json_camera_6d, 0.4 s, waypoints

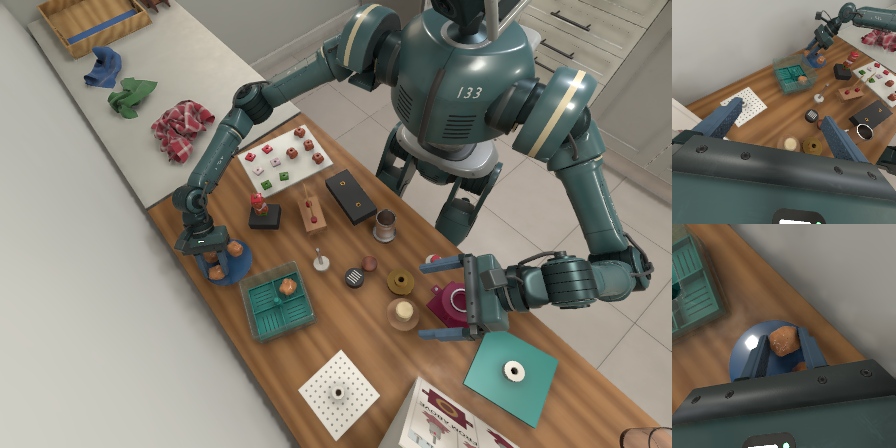R -318 125 916, 13 87 47, -99 15 -1, 40. L 158 131 599, -79 24 57, 15 -82 55, 110. Base. Camera 866, -7 -48 -88
{"right": {"position": [-0.318, 0.125, 0.916], "rotation": [0.076, 0.463, -0.883, -0.988, 0.151, -0.006], "gripper": 0.040}, "left": {"position": [0.158, 0.131, 0.599], "rotation": [-0.600, -0.514, -0.613, 0.145, -0.824, 0.548], "gripper": 0.110}, "base": [0.000, 0.000, 0.000]}

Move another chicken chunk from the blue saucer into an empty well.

{"right": {"position": [-0.306, 0.093, 0.867], "rotation": [0.069, 0.464, -0.883, -0.990, 0.142, -0.003], "gripper": 0.037}, "left": {"position": [0.158, 0.131, 0.599], "rotation": [-0.600, -0.514, -0.613, 0.145, -0.824, 0.548], "gripper": 0.110}, "base": [0.000, 0.000, 0.000]}
